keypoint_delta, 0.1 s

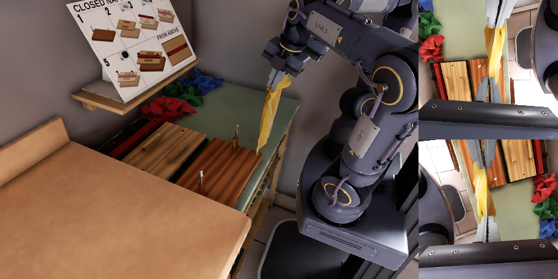R 262 365 826, -36 93 1, -74 -29 60, 2. L 190 364 740, -16 95 26, 74 29 -60, 3. Base. Camera 680, 1 61 79, 100 -1 0

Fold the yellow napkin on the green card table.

R489499472501499501506502493 L499500464495497504500500496 B500500500
